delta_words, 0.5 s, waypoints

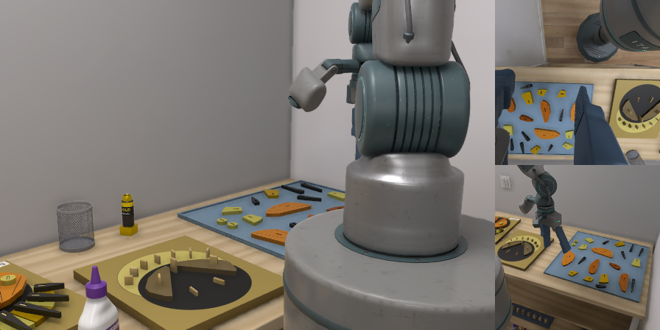R 225 239 1049, 0 100 0, -88 0 -47, 90. Base. Camera 472, 0 24 97, 100 0 0

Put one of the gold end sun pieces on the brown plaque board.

R left 1 down 44 away 2 tipaway 0 B500500500
